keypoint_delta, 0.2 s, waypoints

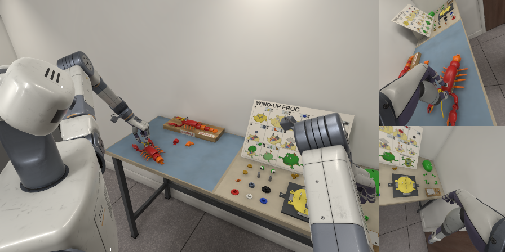R 313 396 364, 0 100 0, 96 0 29, 96, tips 15 -12 123, 21 106 124, 4 106 125, -13 107 122, -28 104 102. L -270 615 985, 0 100 0, -99 0 14, 6, tips 15 -31 124, 15 -63 126, 6 -43 74, -10 -41 66, -21 -39 59. Base. Camera 685, -2 48 88, 100 3 0

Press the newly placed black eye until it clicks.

R500500500 L500500500496500500505500499t500500500i500500500m500500500r500500500l501500500 B500500500
